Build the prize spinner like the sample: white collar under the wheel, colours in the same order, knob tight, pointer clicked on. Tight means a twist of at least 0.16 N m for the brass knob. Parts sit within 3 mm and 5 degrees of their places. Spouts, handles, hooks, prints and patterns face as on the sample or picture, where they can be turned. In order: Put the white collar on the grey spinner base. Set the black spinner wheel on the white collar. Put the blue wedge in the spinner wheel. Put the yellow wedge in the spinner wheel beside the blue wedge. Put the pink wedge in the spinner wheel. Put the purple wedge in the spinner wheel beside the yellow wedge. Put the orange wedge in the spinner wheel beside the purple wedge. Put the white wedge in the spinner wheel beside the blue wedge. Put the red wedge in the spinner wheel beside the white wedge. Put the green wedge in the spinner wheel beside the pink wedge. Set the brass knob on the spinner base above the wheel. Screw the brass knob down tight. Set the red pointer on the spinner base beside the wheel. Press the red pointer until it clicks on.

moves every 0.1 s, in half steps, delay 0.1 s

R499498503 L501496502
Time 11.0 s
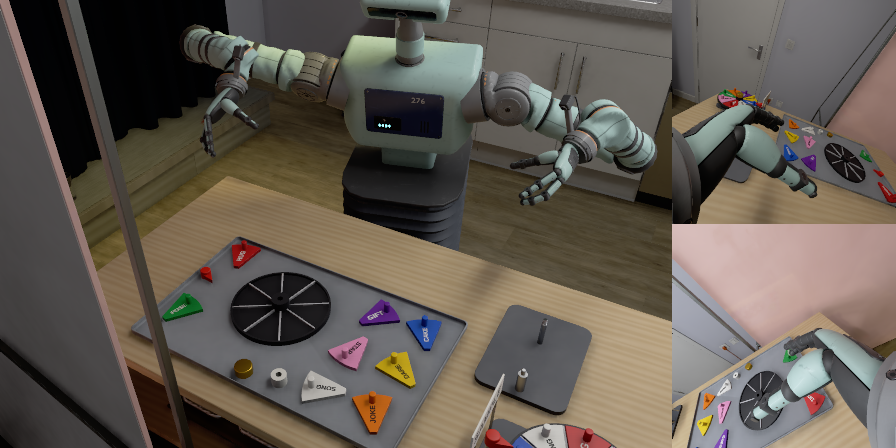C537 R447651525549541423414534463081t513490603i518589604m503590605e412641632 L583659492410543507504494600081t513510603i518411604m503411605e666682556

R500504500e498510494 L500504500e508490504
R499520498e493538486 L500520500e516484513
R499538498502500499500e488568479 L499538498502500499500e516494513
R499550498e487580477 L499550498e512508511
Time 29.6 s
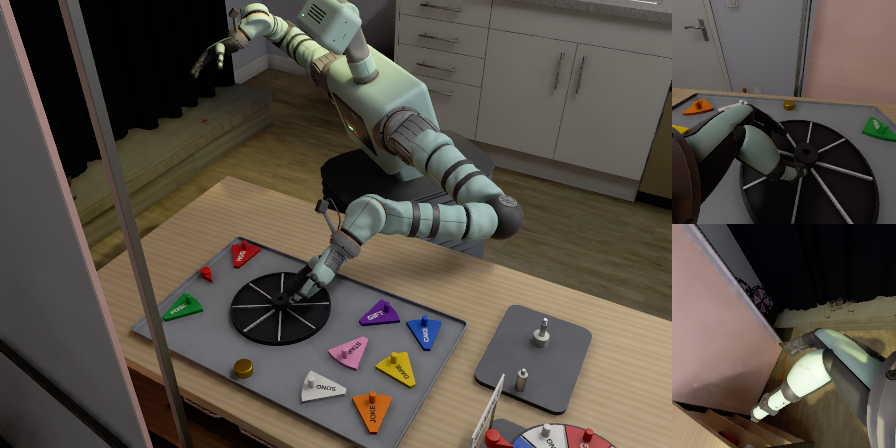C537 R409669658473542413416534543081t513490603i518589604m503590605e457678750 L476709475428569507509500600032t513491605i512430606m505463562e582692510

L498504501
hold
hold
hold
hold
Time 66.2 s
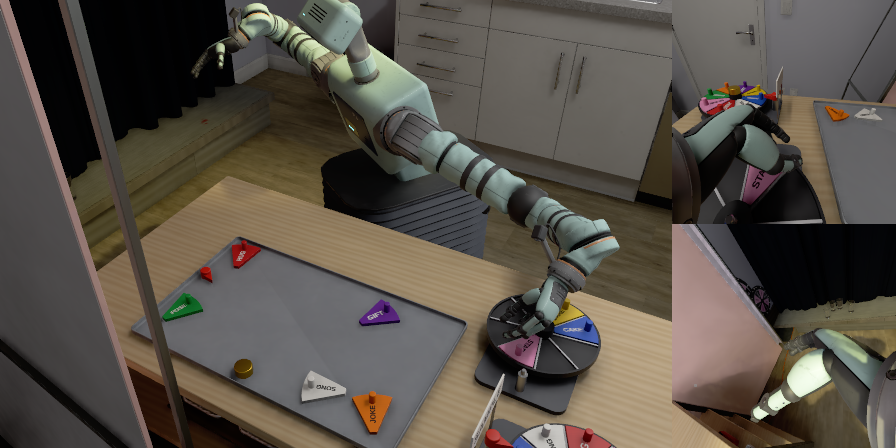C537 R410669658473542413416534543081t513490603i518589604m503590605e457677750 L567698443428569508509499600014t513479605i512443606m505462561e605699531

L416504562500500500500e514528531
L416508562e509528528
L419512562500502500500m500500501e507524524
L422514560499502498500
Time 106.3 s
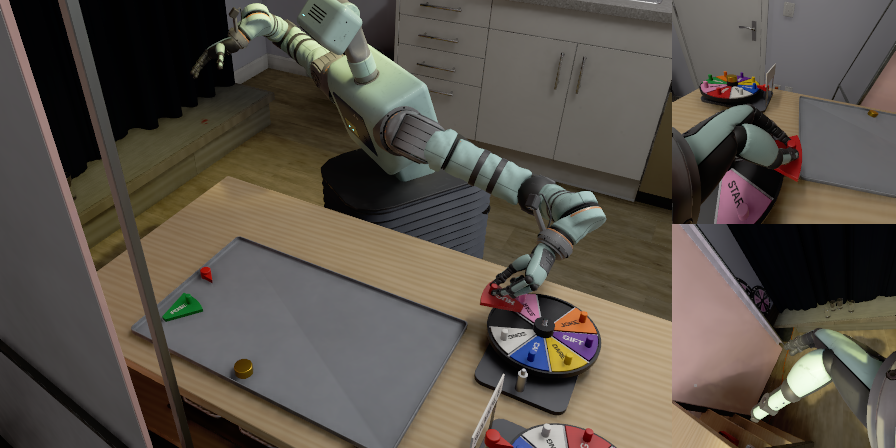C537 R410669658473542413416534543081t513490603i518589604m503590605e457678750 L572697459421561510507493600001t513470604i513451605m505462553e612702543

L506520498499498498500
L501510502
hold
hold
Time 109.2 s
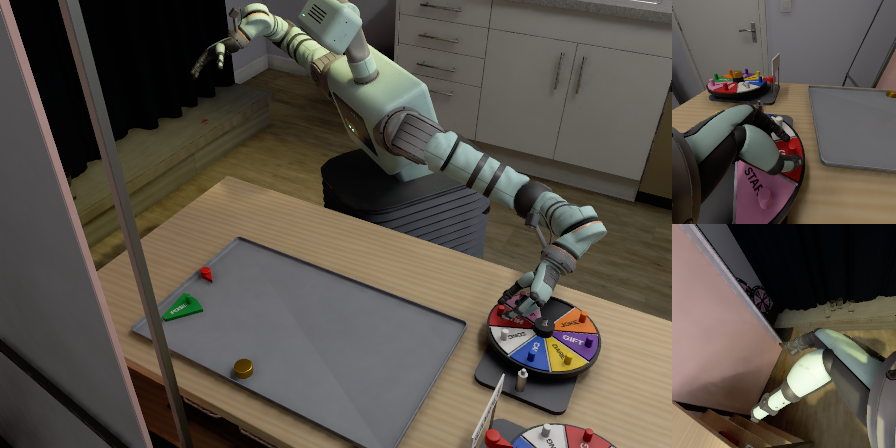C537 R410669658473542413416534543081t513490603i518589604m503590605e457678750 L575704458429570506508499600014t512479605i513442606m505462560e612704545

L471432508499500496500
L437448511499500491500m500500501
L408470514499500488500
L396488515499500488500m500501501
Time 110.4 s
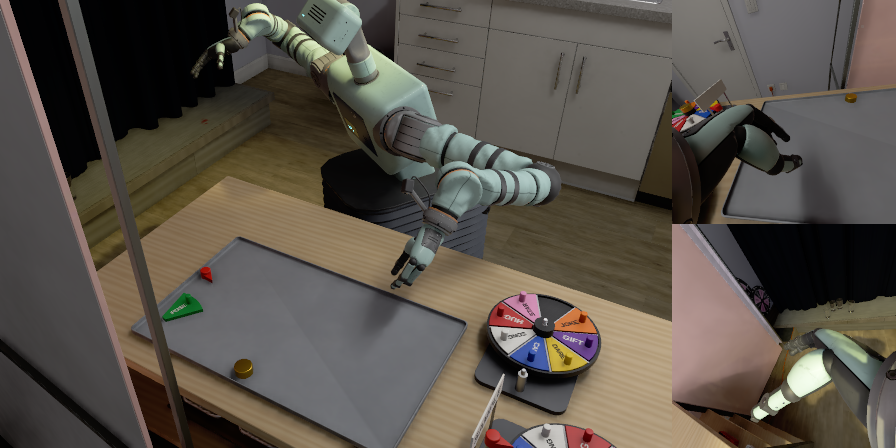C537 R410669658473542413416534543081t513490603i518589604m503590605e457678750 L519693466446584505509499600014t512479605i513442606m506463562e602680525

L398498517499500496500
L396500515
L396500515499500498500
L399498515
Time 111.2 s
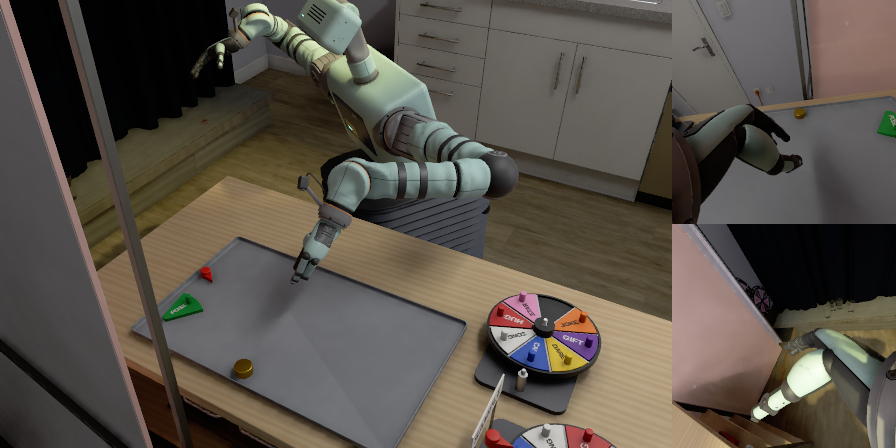C537 R410669658473542413416534543081t513490603i518589604m503590605e457678750 L473694473450586505509499600014t512479605i513442606m506463562e568661507

L399500515499500506500
L399500515500500507500
L399500515498500508500
L403506513500500510500
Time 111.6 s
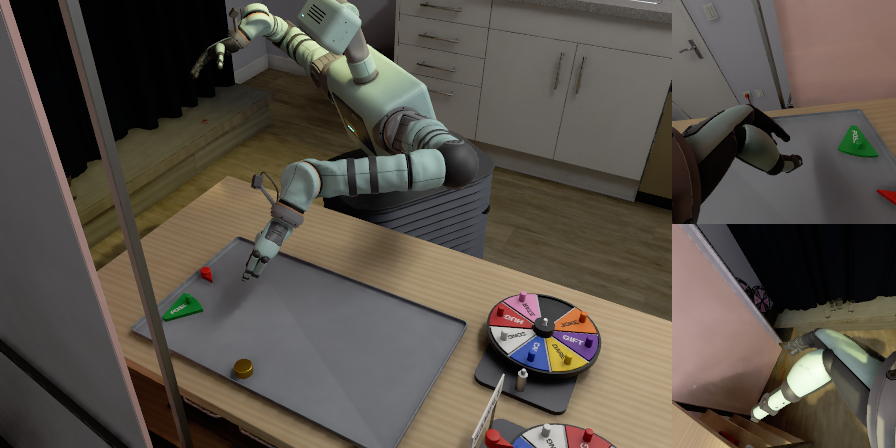C537 R409669658473542413416534543081t513490603i518589604m503590605e457678750 L450695476446584505509500600014t512479605i513442606m506463562e547654506

L410514513501500509500
L426526509500500507500
L447538507
L471544503
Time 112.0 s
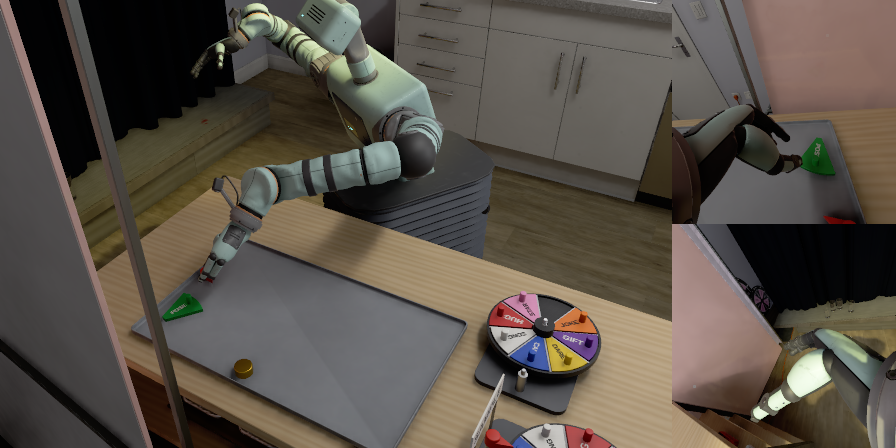C537 R409669658473542413416534543081t513490603i518589604m503590605e457678750 L432699478442582506509500600014t512479605i513442606m506463562e534652508

L488540501499500503500
L497530499
L500518500
L501506502
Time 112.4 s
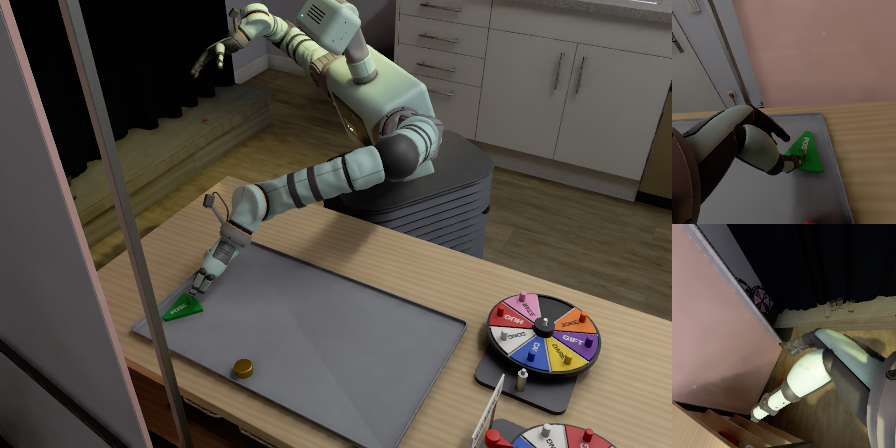C537 R410669658473542413416534543081t513490603i518589604m503590605e457678750 L427709479441581506509500600014t512479605i513442606m506463562e527654509

hold
hold
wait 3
L504496499
hold
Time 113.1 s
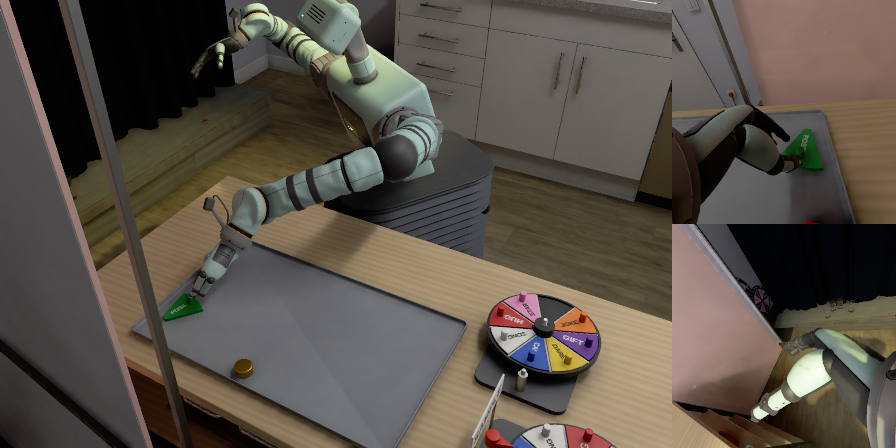C537 R409669658473542413416534543081t513490603i518589604m503590605e457678750 L427709479441581506509500600014t512479605i513442606m506463562e527654509

hold
L496506501
L490514500
L488520501
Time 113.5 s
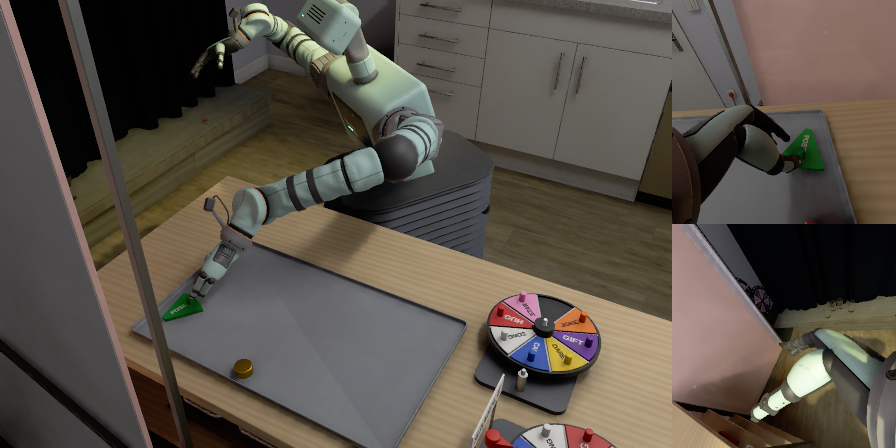C537 R410669658473542413416534543081t513490603i518589604m503590605e457678750 L427710479441581506509500600014t512479605i513442606m506463562e526654509

L488520501t500497500i500504500
L491514501t500494500i500506500
L496510501i500506500
Lt500495500i500507500
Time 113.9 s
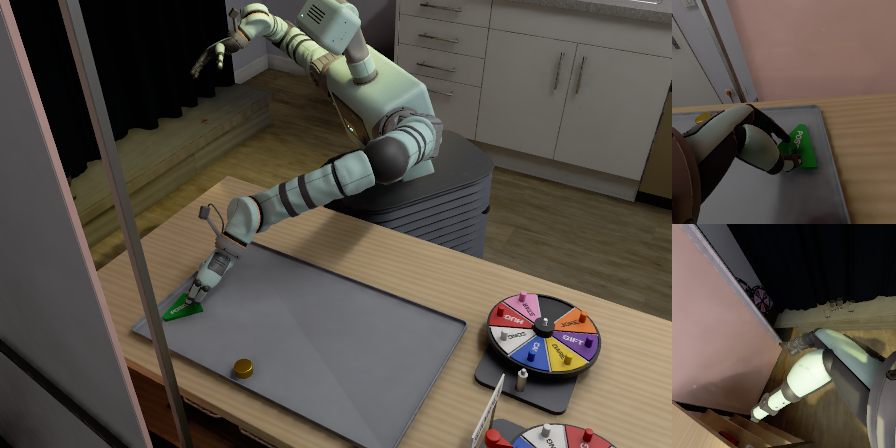C537 R409669658473542413416534543081t513490603i518589604m503590605e457678750 L424715479441581506509500600009t512476605i513446606m506463562e522656510

Lt500495500i500507500
Lt500495500i501507500
Lt500498500i500504500
Lt500495498i501507497
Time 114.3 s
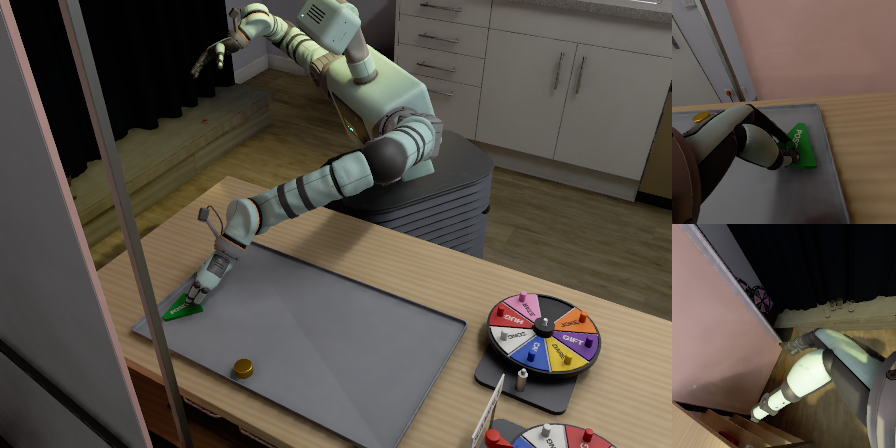C537 R410669658473542413416534543081t513490603i518589604m503590605e457678750 L424715479441581505509500600002t513472605i513451607m506463562e522656510

Lt501489496i502512495m500500498
Lt502485494i503515493m500500497
L503494501i503513495
L503476501t502485495i503514495m500500497
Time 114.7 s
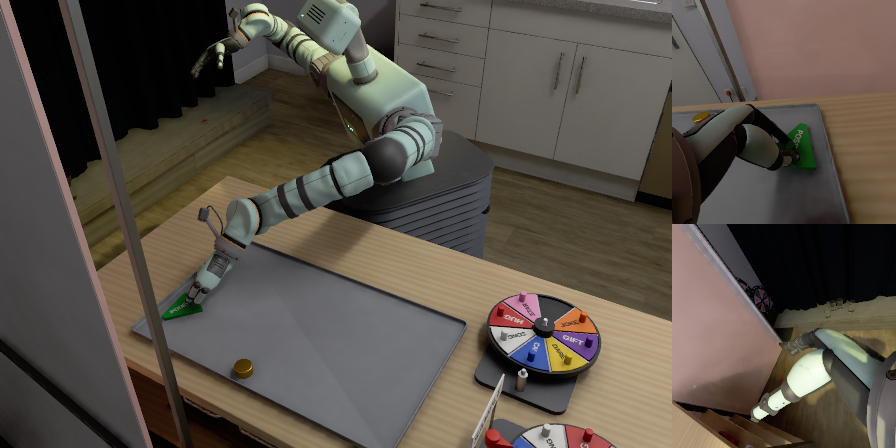C537 R409669658473542413416534543081t513490603i518589604m503590605e457678750 L424715479441581506509500600001t513472604i514452605m506463560e522656510

L506458501m500500497
L522444500t502489496i500513495
L542436498500498500500t502493498i499509496m500500497
L573448496502498499500t502495499i498508497
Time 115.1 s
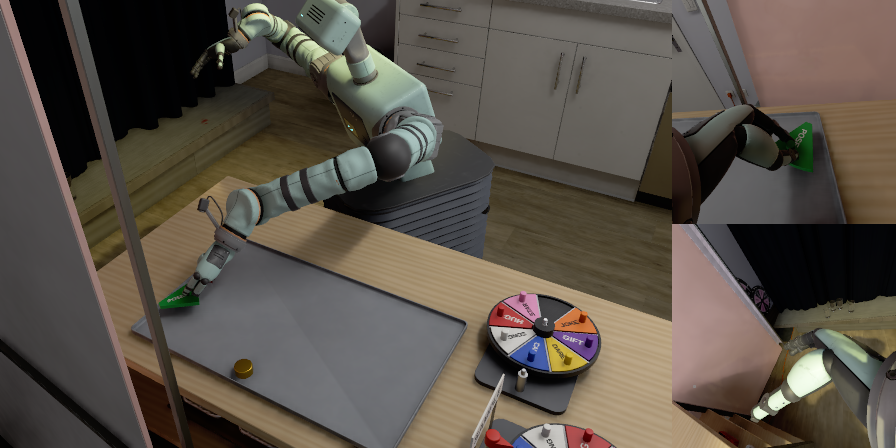C537 R409669658473542413416534543081t513490603i518589604m503590605e457678750 L427706478441581505509500600001t512471604i515452606m506463557e529652509

L594468496502498499500t502492498i500509497m500500498
L605482494502496499500t502490497i501510497m500499498
L606490493502496496500t502488496i502511496
L606492493502496496500t502487496i502512496m500499498
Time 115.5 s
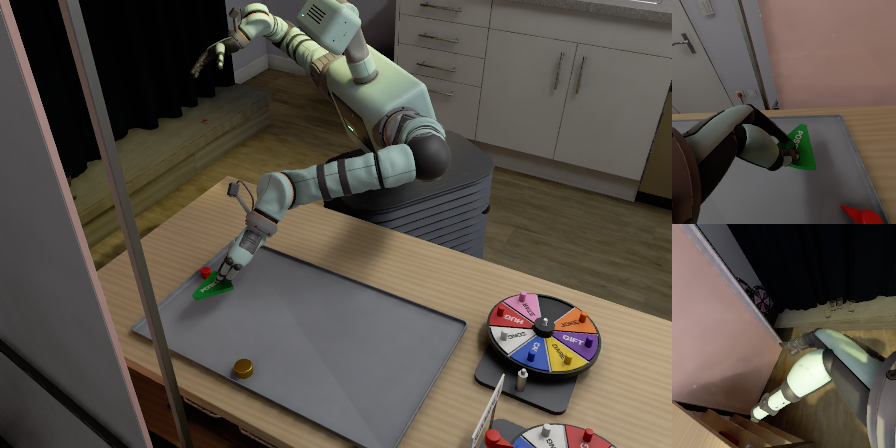C537 R410669658473542413416534543081t513490603i518589604m503590605e457678750 L447700477441581504507499600002t513472604i513452606m506463554e551655506

L608492494503496498500t502486496i502514495
L608492494503494498500t502485495e595540508
L606492496502494496500t502486495i503515494e591540516
L606490496502496496500e586540523
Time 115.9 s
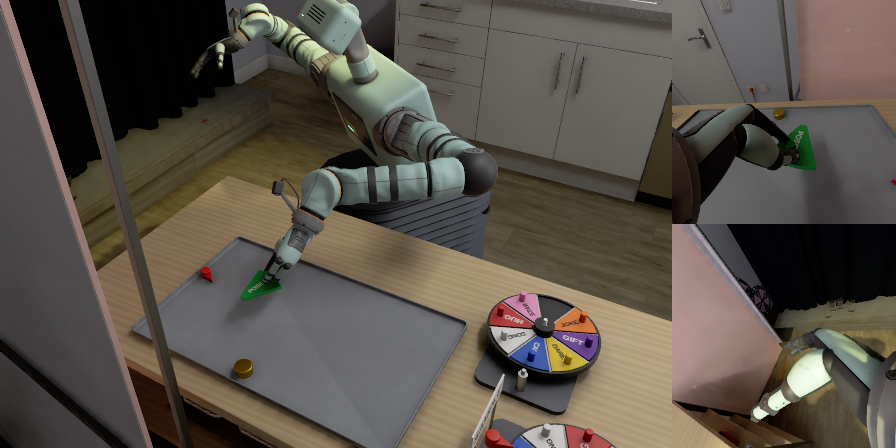C537 R410669658473542413416534543081t513490603i518589604m503590605e458677750 L470699475443582504503497600001t513471604i513452606m506462553e573664507

L608492494503496498500e584546530
L608492494502494499500e582540539
L608490494501494497500e575538543
L608490494502494496500
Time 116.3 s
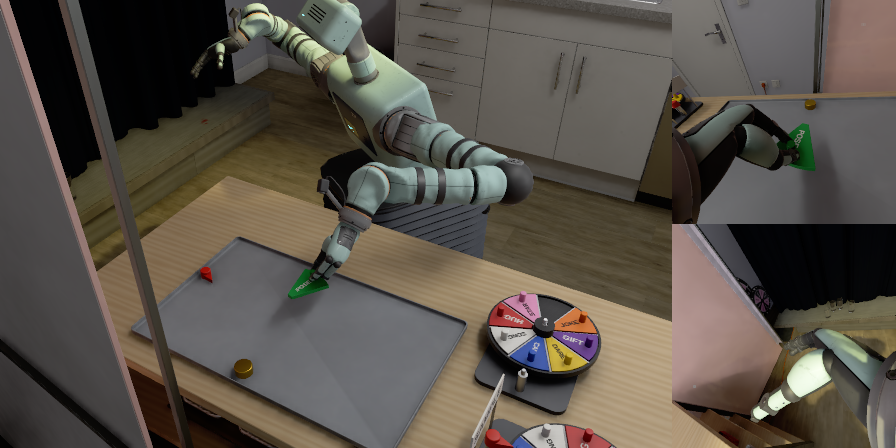C537 R410669658473542413416534543081t513490603i518589604m503590605e457678750 L493697474443582503499496600001t513471604i515452606m506462553e592674516

L608490494503494498500
L606492493503496498500
L606492493502496496500
L608490494502494496500
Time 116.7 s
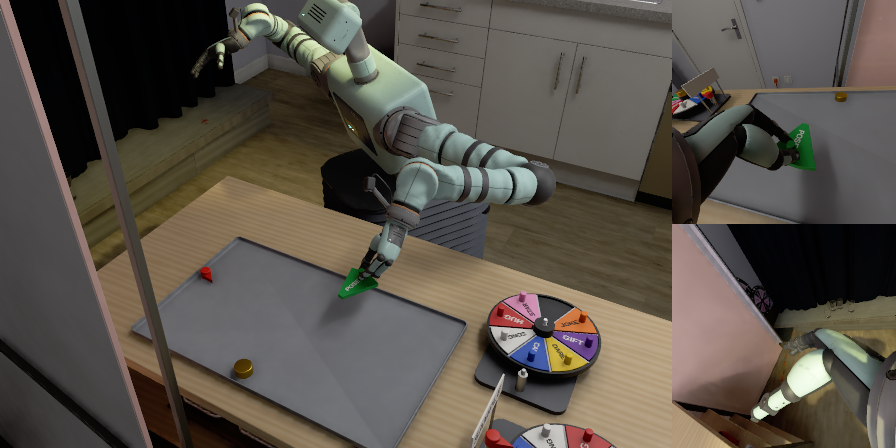C537 R410669658473542413416534543081t513490603i518589604m503590605e457678750 L516696472445583502495494600001t513471604i515452606m506462553e605682528

L608490494503494498500
L608490494502494499500
L606490493502494499500
L605492494503494498500e523518545
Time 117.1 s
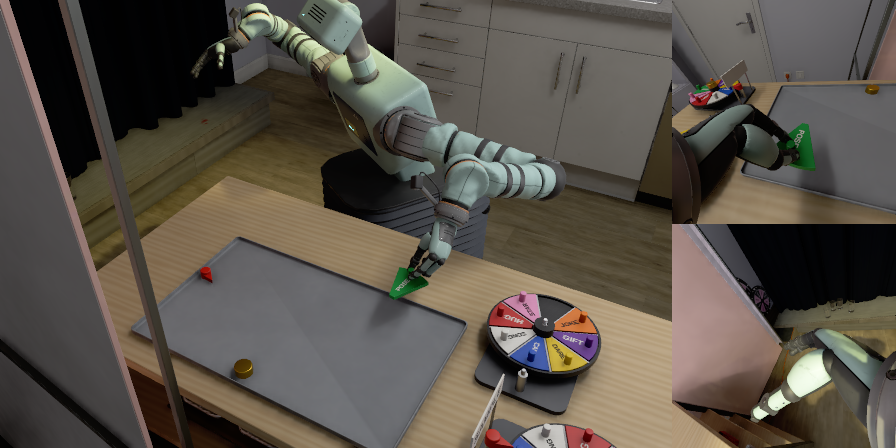C537 R410669658473542413416534543081t513490603i518589604m503590605e457678750 L539694471445584501491493599001t513471604i515452606m506462553e614687541

L605494494502496496500
L605496494501496497500t504486495
L606496496502494499500
L606496496503494498500e510506529
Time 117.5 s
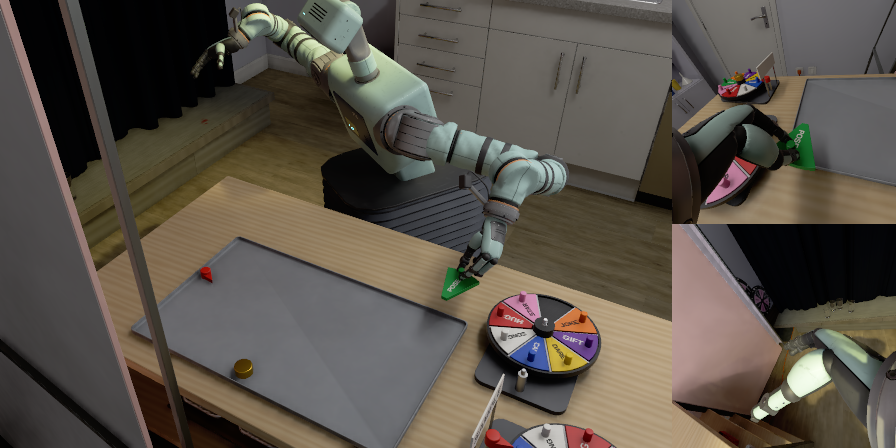C537 R410669658473542413416534543081t513490603i518589604m503590605e458677750 L563694469446584500487492599001t514471604i515452606m506462553e618690550

L605496494502494496500e506506520
L602498493501494497500e505504518
L600498494502496499500e503500512
L590500497502496499500e502500506
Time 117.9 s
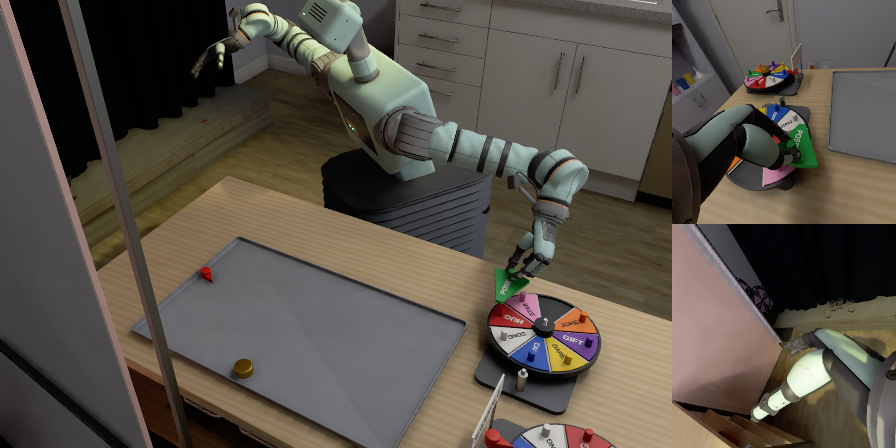C537 R410669658473542413416534543081t513490603i518589604m503590605e457678750 L585694468447585500483490598001t515471604i515453606m506462553e619691554

L577506496e500504500
L558516497
L540522499
L522522500t500488496i500512495
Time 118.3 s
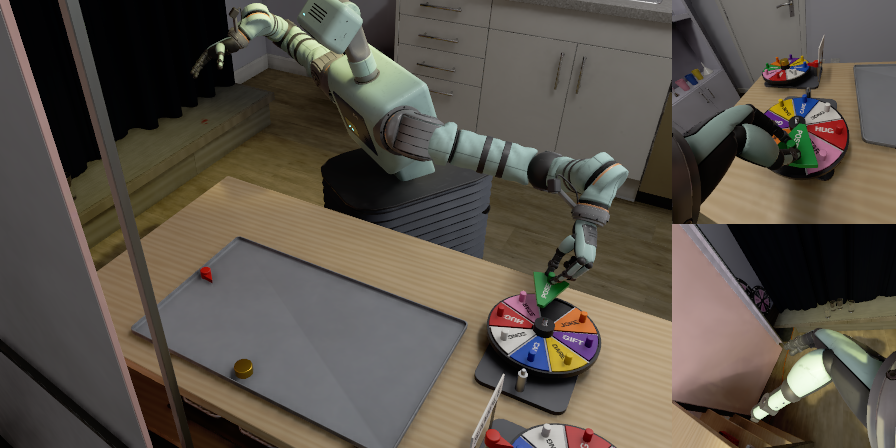C537 R410669658473542413416534543081t513490603i518589604m503590605e457677750 L600697467447585500482489598001t515471604i515453606m506462553e619693554

L507518500t500490497i500511496
L503508501t500494498i500507497
L501500502i501507498m500500501
Lt500493498
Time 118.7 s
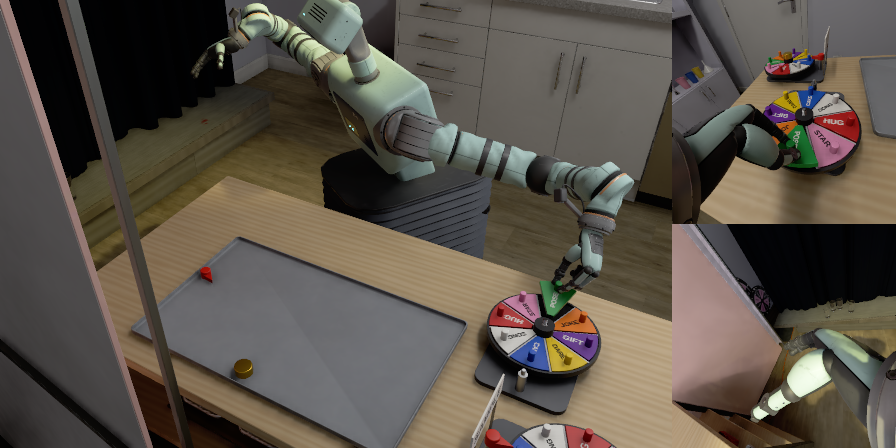C537 R410669658473542413416534543081t513490603i518589604m503590605e457677750 L602700466448585500482489598002t515472604i513452606m506462553e618695555

Lm500501502
hold
L503498501493508500500
L504502499486514500500
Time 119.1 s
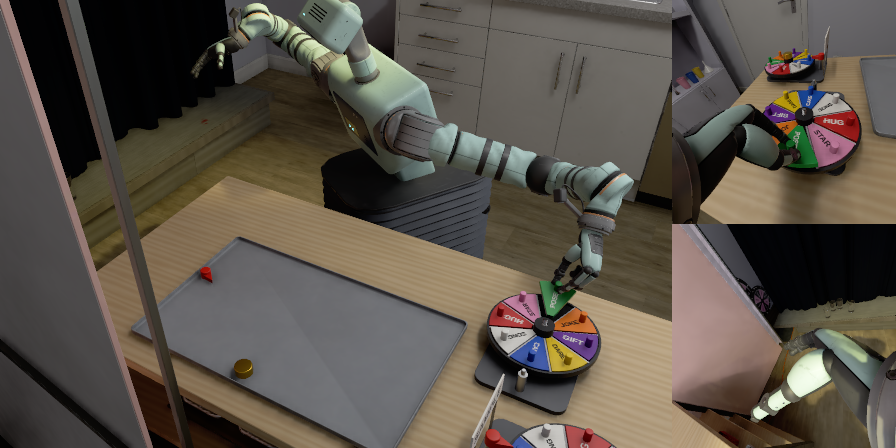C537 R410669658473542413416534543081t513490603i518589604m503590605e457677750 L602700467448585499483490598002t515472604i513452606m506463554e618696555

L503508501488512501500
L501512502493508500500
L501512502496504501500
L500510500
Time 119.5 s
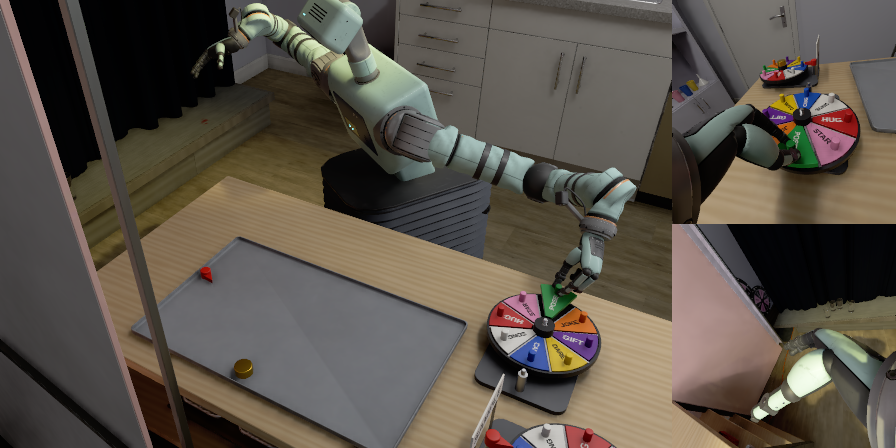C537 R410669658473542413416534543081t513490603i518589604m503590605e457677750 L602703466448585497491498600002t515472604i513452606m506463555e617701555

L501508497498502501500
L499506496496500501500t499493498
L498506497491500504500
L500506500488500508500t499495499i501506498
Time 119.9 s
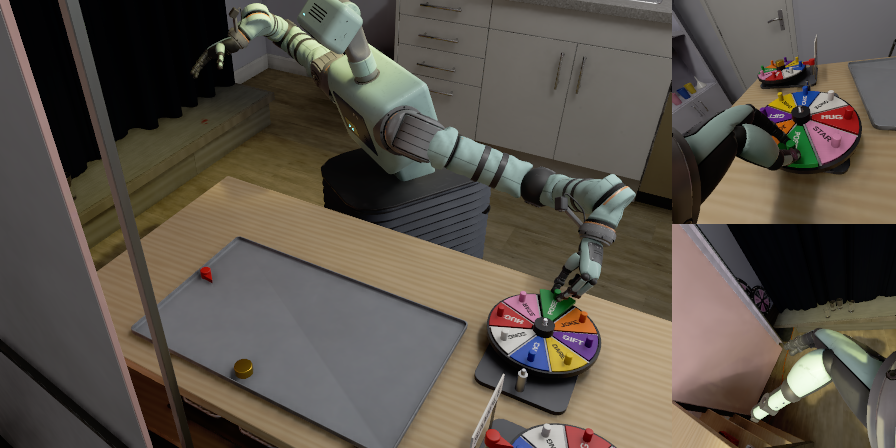C537 R410669658473542413416534543081t513490603i518589604m503590605e457677750 L602705465447585495491501600002t514472604i513452606m506463555e616705555

L502506503487500509500t500498500i500502500
L503506505486500507500t501500500i500499500e486538505
Lt501501500i500499500
Lt501502499i500498499
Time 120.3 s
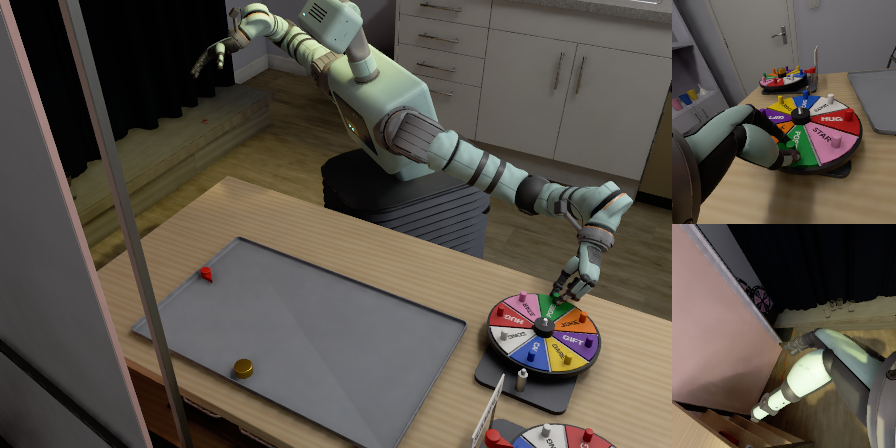C537 R410669658473542413416534543081t513490603i518589604m503590605e457677750 L602707465442581487491510599003t514473605i513450606m506463555e613711556

Lt501503500i500498500
Lt500506500i499493500m500500501
Lt499507500i499492500m500501503
Lt498504500m500502504
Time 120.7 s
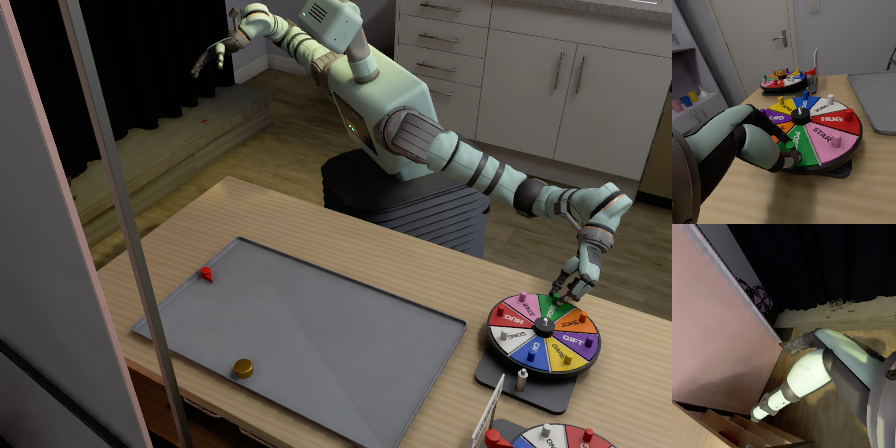C537 R410669658473542413416534543081t513490603i518589604m503590605e457677750 L602707465442581487491510599009t515477605i513447606m506463555e613711556

Li500497499m500502504
hold
Lm500500502e482524481
Le465542463
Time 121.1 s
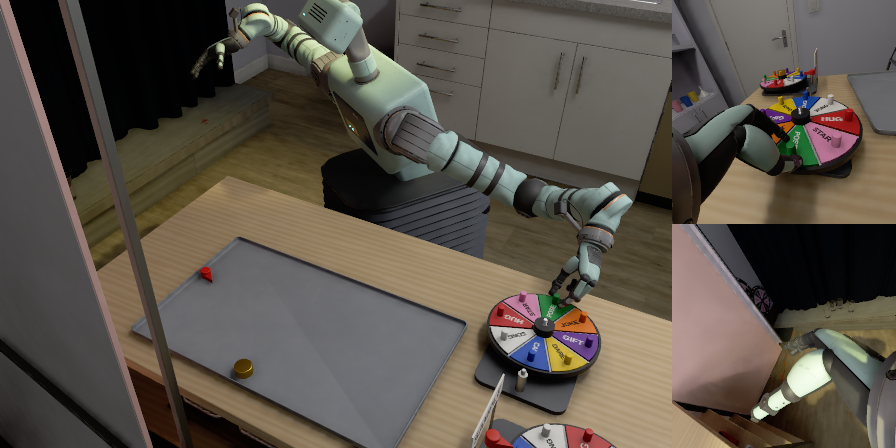C537 R410669658473542413416534543081t513490603i518589604m503590605e457677750 L602707465442581487491510599013t513480605i513442605m506465559e612713554

Le460542455
Lm500499501e458536453
Le463528460
L501496502
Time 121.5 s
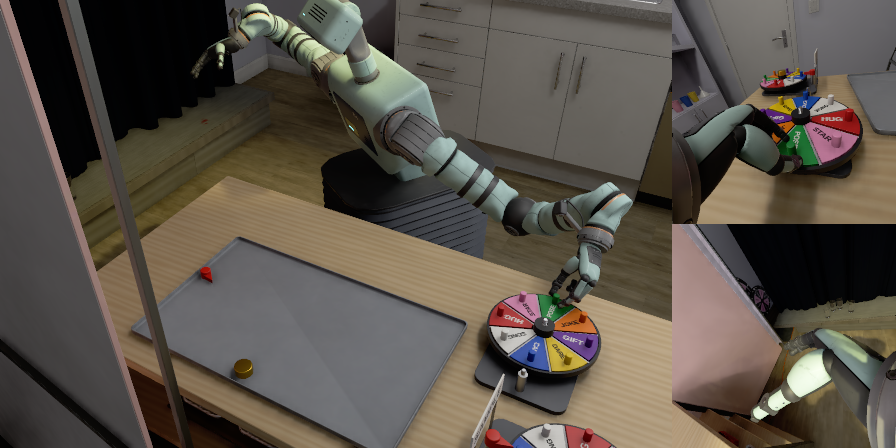C537 R410669658473542413416534543081t513490603i518589604m503590605e457678750 L602707465442580487491510599014t513480605i513442605m506465561e603721545

L501496502500500500500m499499501
hold
Lm500499501
hold
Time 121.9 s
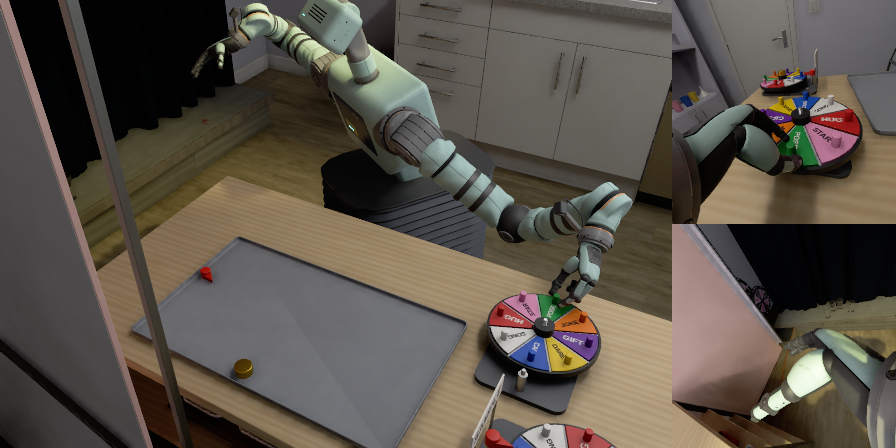C537 R410669658473542413416534543081t513490603i518589604m503590605e457677750 L602707465442580487491510599014t513480605i513442605m505464562e603721544

L504486502m500500501
L507468503t500501500i500499500
L487460499t500506500i500494500
L454462493499502496500t500511500i500489500e498488482
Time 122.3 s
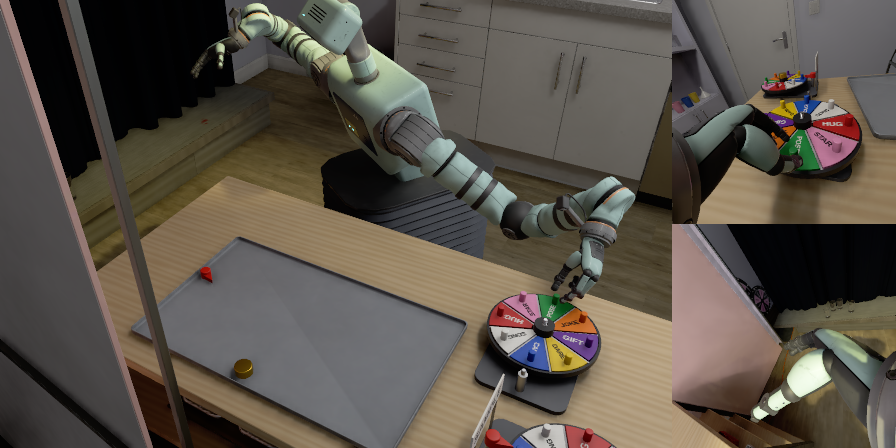C537 R410669658473542413416534543081t513490603i518589604m503590605e457677750 L602703465442580487491510599015t513480605i513441605m505464562e605719544

L425472486501506487500e490492475
L410484482503510479500e491488472
L407492481502512472500e491482470
L411494483501514470500e489480466
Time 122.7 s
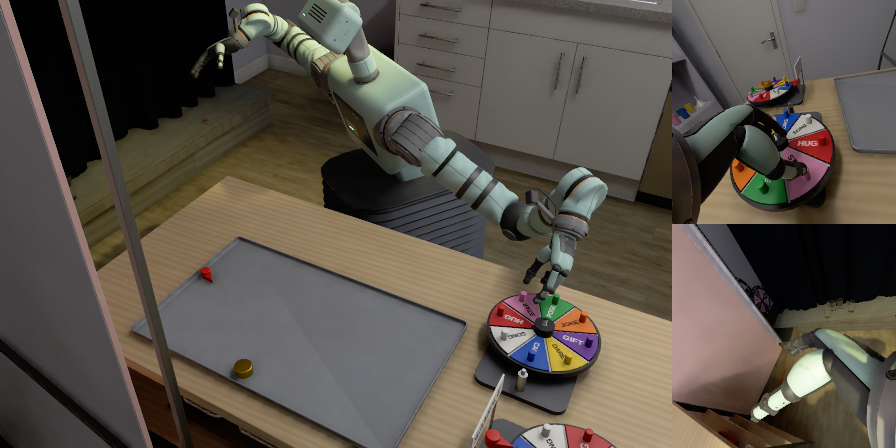C537 R409669658473542413416534543081t513490603i518589604m503590605e457677750 L585699462452587491497509600030t513490605i513431605m505464562e604716540

L411494483501516470500e488472462
L407494481500518471500e483472458
L405496478499518470500e476468451
L405496471497518471500e470462445
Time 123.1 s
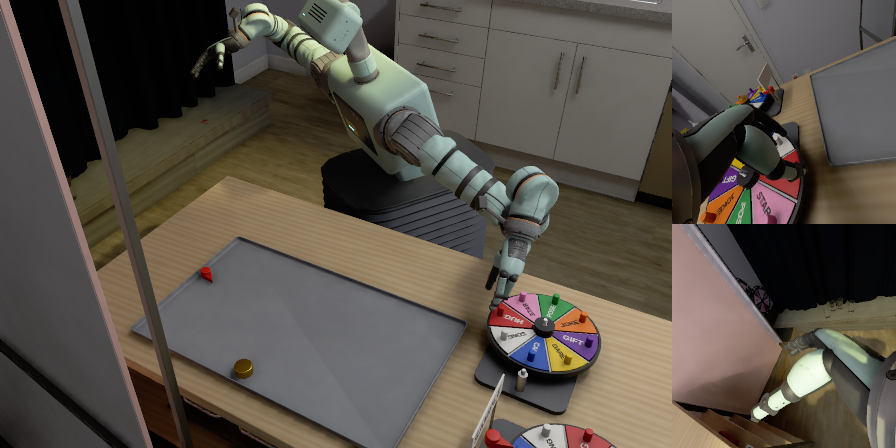C537 R410669658473542413416534543081t513490603i518589604m503590605e457677750 L563698457476597496513507599030t513490605i513431605m505464562e600709529

L405496463498520475500e461464442
L407496457497520478500
L410494453495520479500
L412496449495520482500
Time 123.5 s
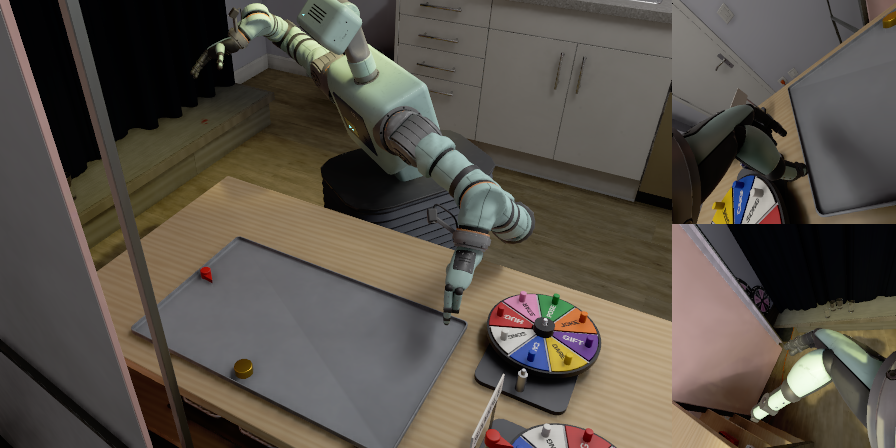C537 R410669658473542413416534543081t513490603i518589604m503590605e457677750 L542698448495600497529505595030t513490605i513431605m505464562e590699517

L410498453494520485500
L406500462494520487500
L404502473494522492500e441466463
L401504483497522495500
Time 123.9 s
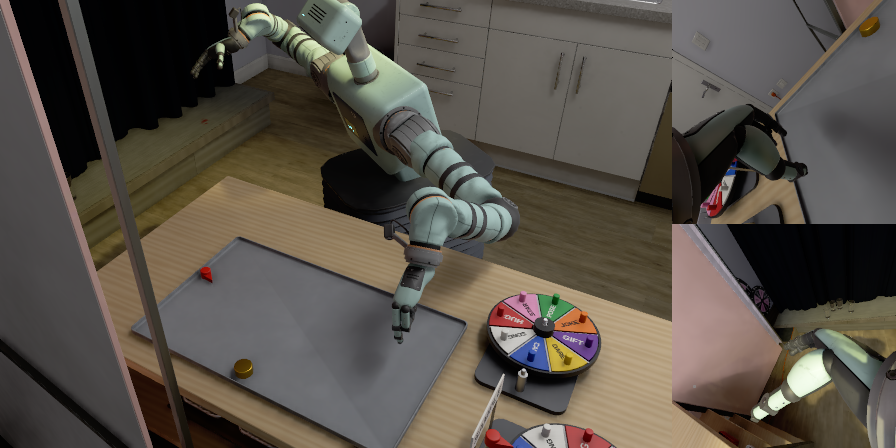C537 R410669658473542413416534543081t513490603i518589604m503590605e457677750 L525699439505600494542504591030t513490605i513431605m505464562e581692509

L397506491498522497500
L398506497499522498500
L400506498500522500500
L400506498502522503500e436456481
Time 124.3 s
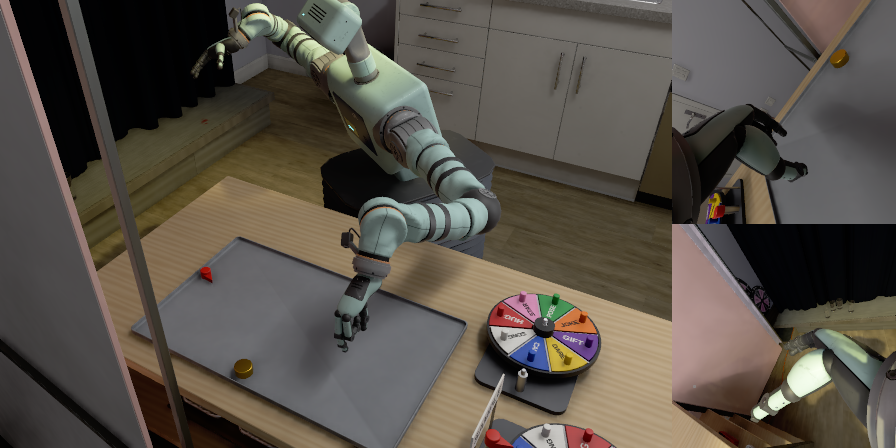C537 R410669658473542413416534543081t513490603i518589604m503590605e457677750 L499702437508599492559502581030t513490605i513431605m505464562e566679502

Re497500499 L403506496503520505500e424484481
L403506493505522507500e409526480
L400506496507522510500e396544482
L398508497508520509500
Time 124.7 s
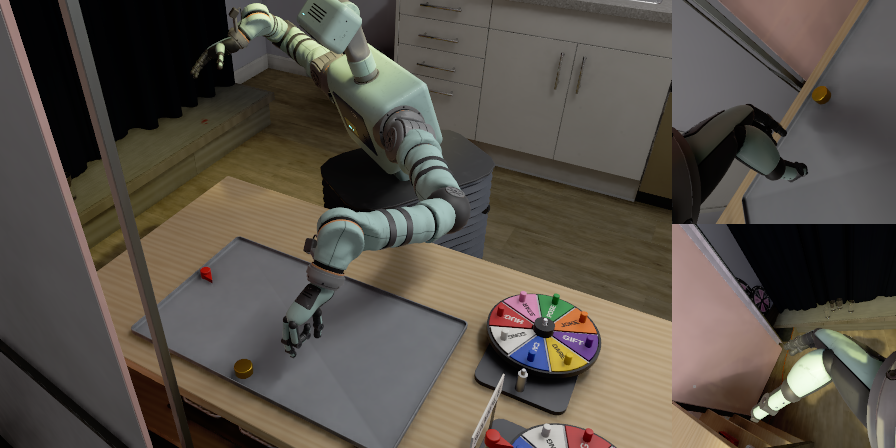C537 R410669658473542413416534543081t513490603i518589604m503590605e457678750 L478704436504600496570500571031t513490605i513431605m505464562e547681499

L405506499507518507500
L416508501505512507500
L433510502502506506500
L449514503499504503500
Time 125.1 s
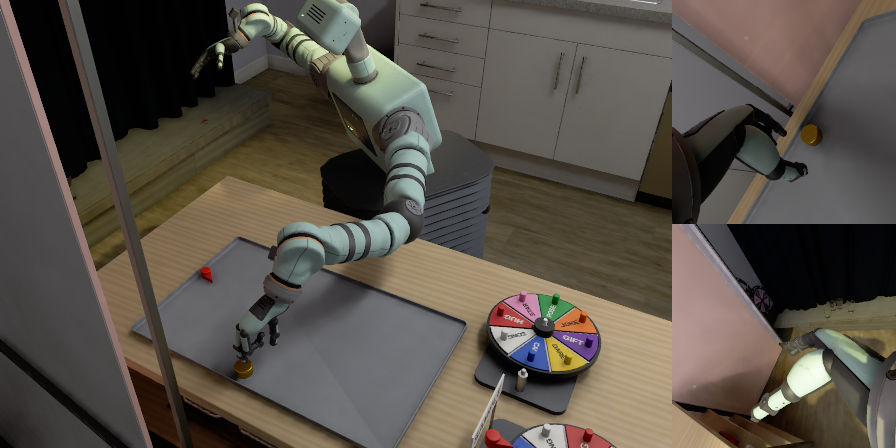C537 R409669658473542413416534543081t513490603i518589604m503590605e457678750 L461707435501600500576500565031t513490605i513431605m505464562e530684499

L468518503
L487520502
L497512502
L501502504501500502500
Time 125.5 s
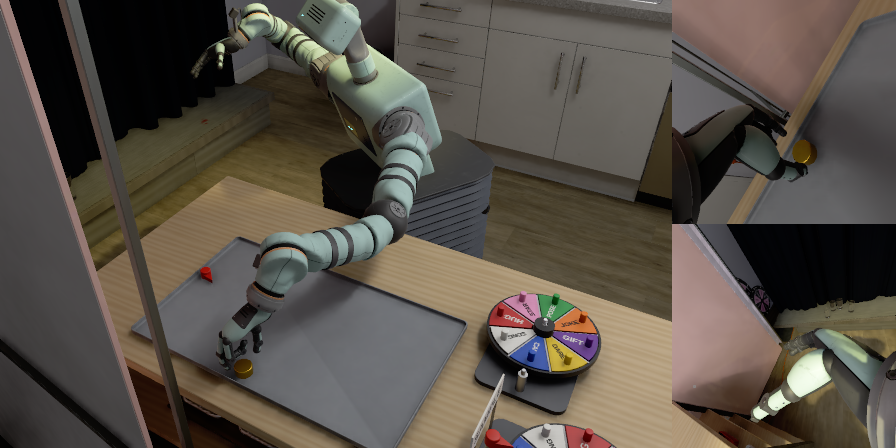C537 R410669658473542413416534543081t513490603i518589604m503590605e457678750 L455711435500600500577500564031t513491605i513431605m505464562e523686500

L502498503
hold
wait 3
L501496504
hold
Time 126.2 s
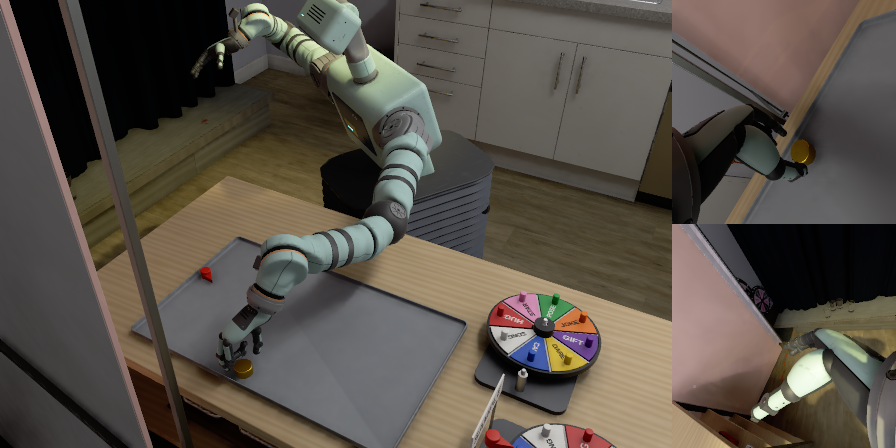C537 R410669658473542413416534543081t513490603i518589604m503590605e457678750 L455711435500600500577500564031t513491605i513431605m505464562e523686500

hold
L502498503
L502510503
L502522503t500496500i500503500
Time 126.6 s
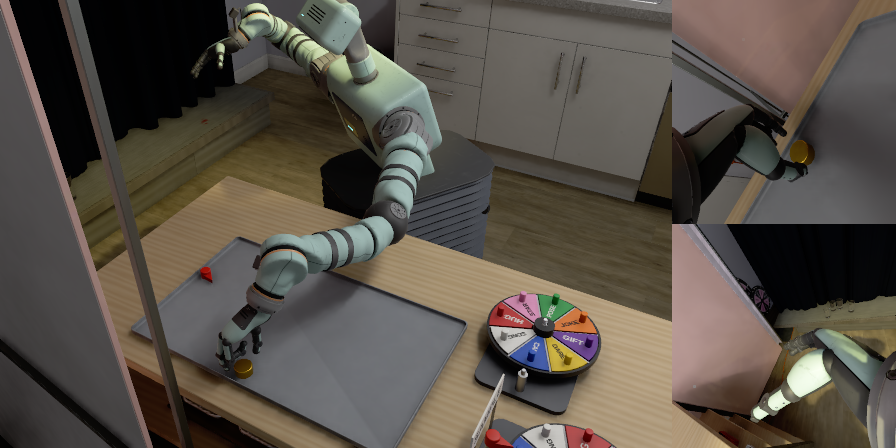C537 R410669658473542413416534543081t513490603i518589604m503590605e457678750 L455713436500600500577500564031t513491605i513431605m505464562e523687500

L502524503t500494500i500505500
L503518501i500505500
Lt500495500i500505500
L502500503t500496500i500504500
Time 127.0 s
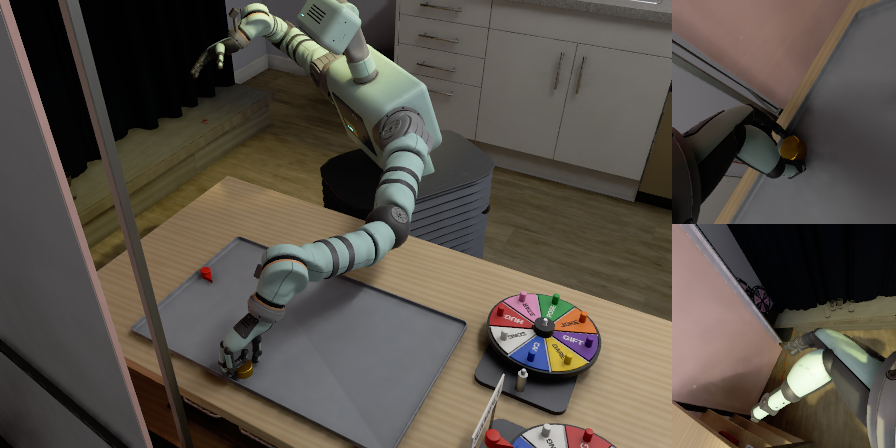C537 R410669658473542413416534543081t513490603i518589604m503590605e457678750 L455717436500600500577500564023t513486605i513436605m505464562e524689500

L502498503t500496500i500504500
Lt500496500i500504500
Lt500496500i500504500
Lt500498500i500502500
Lt500494499i501506499m500500499
L502492503t500489497i501510497m500500497
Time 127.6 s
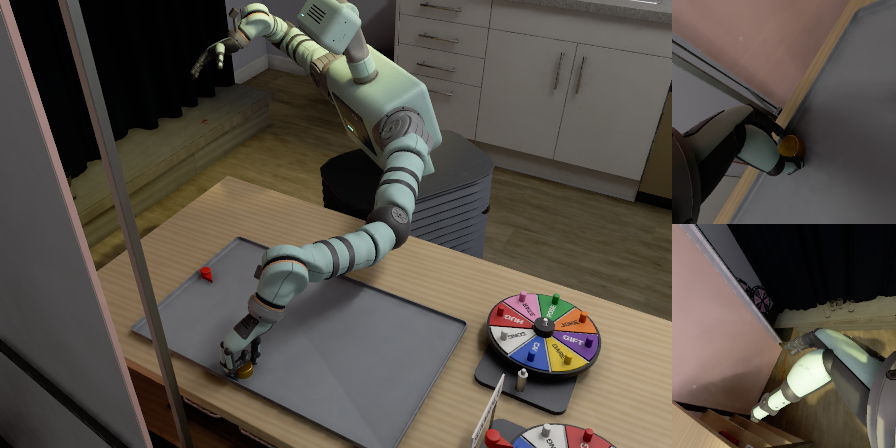C537 R410669658473542413416534543081t513490603i518589604m503590605e457678750 L455717436500600500577500564018t513482605i513440605m505464562e524689500

L502476503t500488497i501512497
L507456503t501487497i501513497m500500497
L527442501m500500497
L550438499500498500500
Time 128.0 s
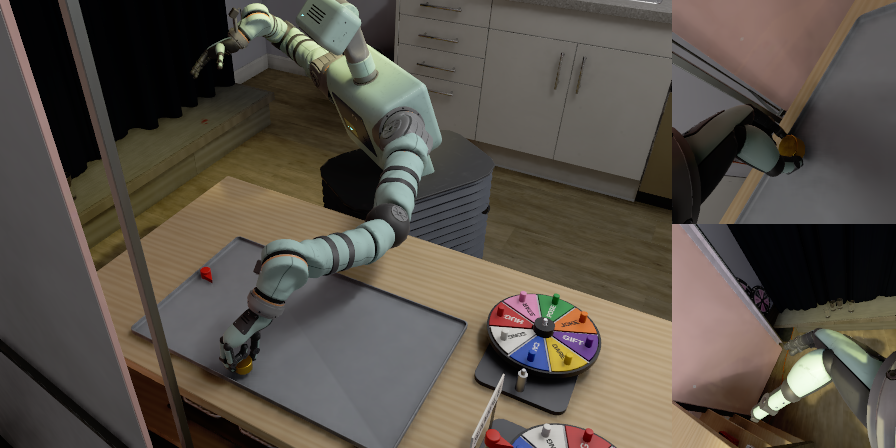C537 R409669658473542413416534543081t513490603i518589604m503590605e457678750 L455713436500600500577500564015t513480604i513441605m505464559e524687500

L579450495500494500500m500500497
L599468493500492500500
L608480492500490500500
L609484493500486500500i502512497m500500498
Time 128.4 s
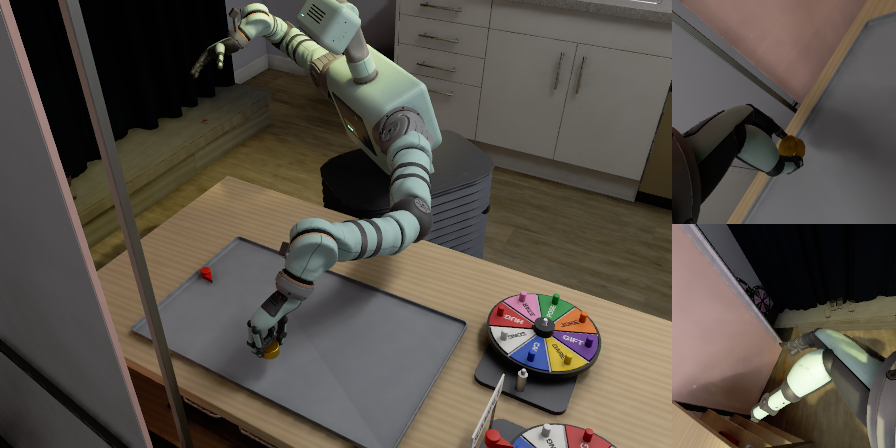C537 R410669658473542413416534543081t513490603i518589604m503590605e457678750 L474703434500600500574501567015t513480604i513441605m505464556e543682498

L609484493500486500500
L609484493502486499500
L606484496502488499500m500499498
L605486498500488500500
